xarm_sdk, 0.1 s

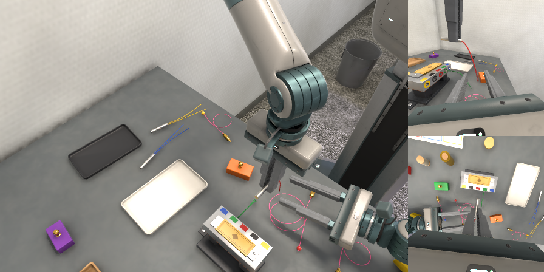R 545 95 205, 1 0 -100, 33 -94 0, 8. L 466 94 108, 48 -86 -17, -82 -51 25, 50. Base. Camera 830 351 797, -29 -57 -77, -89 45 0
right.set_servo_cartesian([545.5, 94.6, 205.1, 179.9, -0.4, 19.3])
right.set_gripper_position(54)
left.set_servo_cartesian([466.5, 94.4, 108.3, 124.8, -72.3, -4.5])
left.set_gripper_position(332)
base.move(0.0, 0.0, 0.0)

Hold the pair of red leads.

right.set_servo_cartesian([545.9, 94.6, 204.9, 180.0, -0.3, 19.3])
right.set_gripper_position(2)
left.set_servo_cartesian([481.6, 66.5, 103.0, 121.4, -70.9, 1.7])
